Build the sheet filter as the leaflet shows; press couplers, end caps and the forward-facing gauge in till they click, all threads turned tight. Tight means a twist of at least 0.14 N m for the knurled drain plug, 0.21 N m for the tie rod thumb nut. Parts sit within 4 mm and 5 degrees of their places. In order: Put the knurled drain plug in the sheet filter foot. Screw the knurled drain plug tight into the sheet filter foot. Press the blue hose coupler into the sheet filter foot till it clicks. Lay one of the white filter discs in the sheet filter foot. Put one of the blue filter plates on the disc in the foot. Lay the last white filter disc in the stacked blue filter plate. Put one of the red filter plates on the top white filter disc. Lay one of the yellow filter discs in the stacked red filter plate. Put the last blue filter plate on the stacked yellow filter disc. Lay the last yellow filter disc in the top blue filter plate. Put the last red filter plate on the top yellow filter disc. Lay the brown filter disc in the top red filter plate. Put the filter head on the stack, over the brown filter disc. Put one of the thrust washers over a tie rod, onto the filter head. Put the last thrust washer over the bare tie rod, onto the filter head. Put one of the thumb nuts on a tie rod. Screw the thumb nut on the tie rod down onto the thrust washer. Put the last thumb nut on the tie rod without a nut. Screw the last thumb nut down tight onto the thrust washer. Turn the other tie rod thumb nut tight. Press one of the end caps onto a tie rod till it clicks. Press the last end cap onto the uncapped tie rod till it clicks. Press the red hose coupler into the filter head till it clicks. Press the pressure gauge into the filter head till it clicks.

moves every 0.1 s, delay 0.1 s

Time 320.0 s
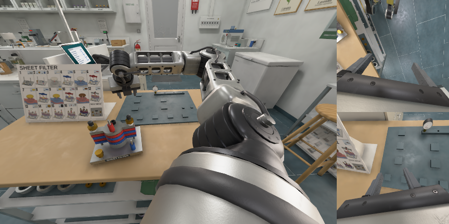C536 R447568373477579557593500537056e532528349 L388516220500600500452500412110e409494160 E438536

R509505526501504500500
R511506534501504500500
R514507540501505500500
R513507535500504500500
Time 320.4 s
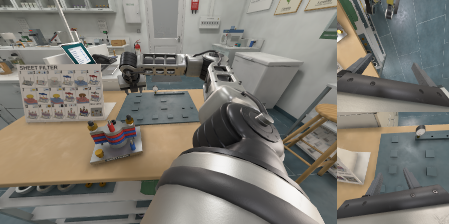C536 R452571387480578559595500532056e535530349 L388516221500600500452500412110e409494160 E438536

R510505527501503501500e503498499
R510504528501504501500e500498500
R511505534501505500500
R513508538501505500500
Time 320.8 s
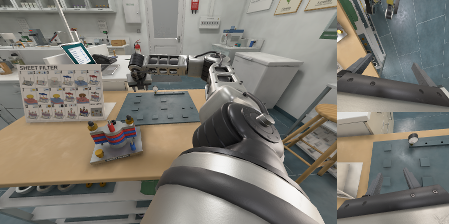C536 R458574403484578561597500525056e535531349 L388516221500600500452500412110e409494160 E438536

R513507538501504500500
R511505530501504500500
R508504524501503500500
R510505531501504501500
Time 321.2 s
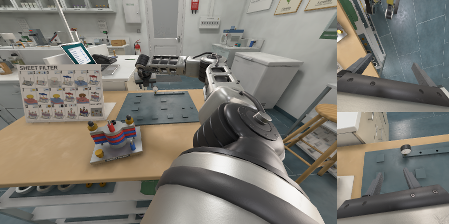C536 R463577416488577562598500519056e534531349 L388516220500600500452500412110e409494160 E438536

R514508542501505501500
R517510548501506500500
R516509546501506500500
R513506535501505500500e475500501
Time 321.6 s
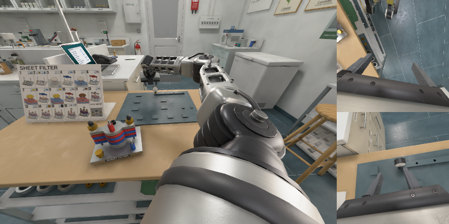C536 R468580432492576564599500512056e527532350 L388516220500600500452500412110e409494160 E438536

R508503523501503500500
R503500511
R501501503
R500500500501500500500
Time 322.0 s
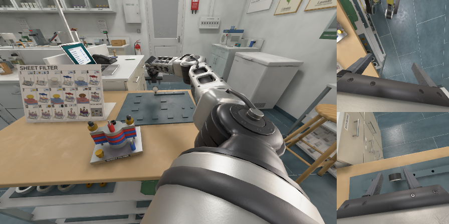C536 R472582443495576565600500507056e519533350 L388516221500600500452500412110e409494160 E438536

R500500500
hold
R500502500
R500506500
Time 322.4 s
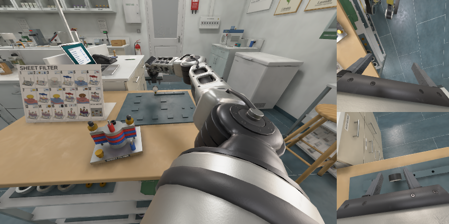C536 R472582443495575566600500507056e519533350 L388516220500600500452500412110e409494160 E438536

R501512500
R501519500
R500522500
R500518500
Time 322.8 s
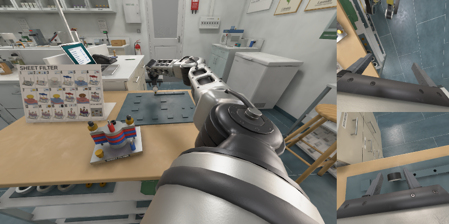C536 R473588443495575566600500507056e518535351 L388516221500600500452500412110e409494160 E438536

R500512500
hold
hold
hold
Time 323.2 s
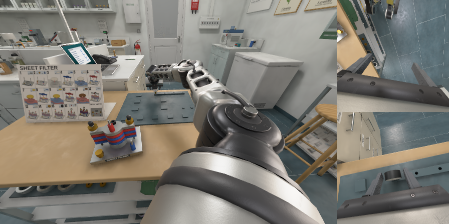C536 R473592443495575566600500507056e518537351 L388516221500600500452500412110e409494160 E438536

R500500500500500500460
R500500500500500500460
R500500500500500500460
R500500500500500500490
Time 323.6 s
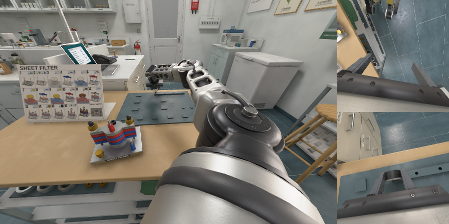C536 R473592443495575566600500507041e518536351 L388516221500600500452500412110e409494160 E438536

R500498500500500500490
R500490499500500500490
R499481496500499500500
R495476484
R492476474500498500500
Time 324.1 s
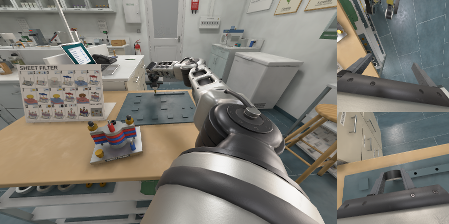C536 R472587442495575566600500508041e519535351 L388516221500600500452500412110e409494160 E438536

R492483474
R493491476
R490493469499499500500
R488491461500498500500
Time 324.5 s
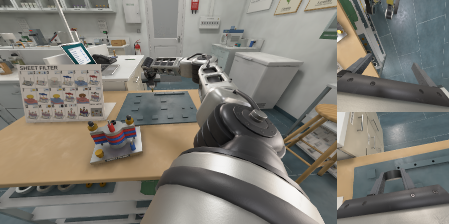C536 R469580430494575565600500510041e528532350 L388516220500600500452500412110e409494160 E438536

R489491463500498500500
R491493469
R491494471499499500500
R490493469500498500500e503496499
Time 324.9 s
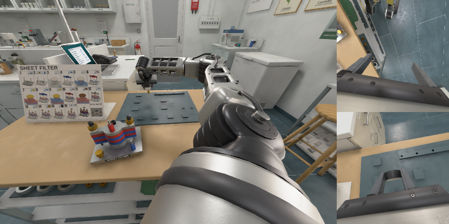C536 R464577415492575565599500512041e534532349 L388516221500600500452500412110e409494160 E438536

R489491463500498500500
R488491460500498500500
R491493468
R492494475499499500500
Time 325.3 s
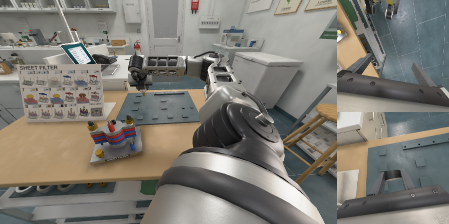C536 R459573400490575565599500515041e535531349 L388516220500600500452500412110e409494160 E438536

R490493469499498500500
R488491461
R488491463500498499500
R490493469
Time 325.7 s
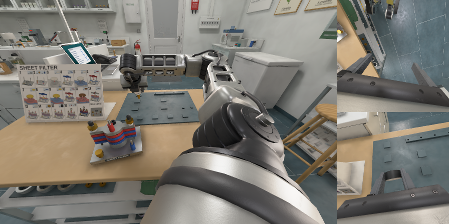C536 R455570386488575565598500517041e534530349 L388516221500600500452500412110e409494160 E438536

R491494471500499500500e490490500
R491493469500499500500
R489491463500498500500
R488491460
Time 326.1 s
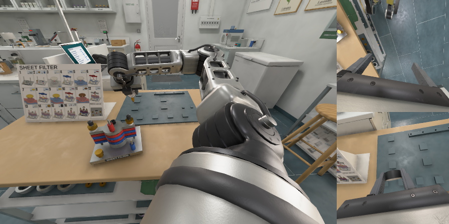C536 R451566372487575565598500519041e529526349 L388516220500600500452500412110e409494160 E438536

R490493468500499500500
R492495475499498500500
R491493469499498500500
R490491460500498500500
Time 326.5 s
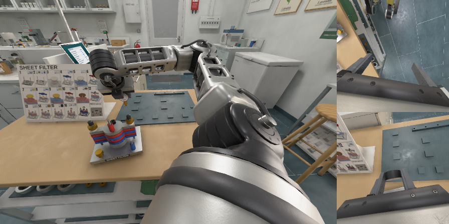C536 R446563359486576564598500522041e523522349 L388515221500600500452500412110e409494160 E438536

R490491461
R493493468500499500500e478486495
R494496471500499500500
R494499472500498500500
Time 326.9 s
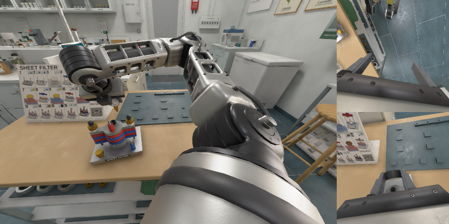C536 R443560343484575564597500524041e513518348 L388516221500600500452500412110e409494160 E438536

R495507477
R497511485
R499508493
hold
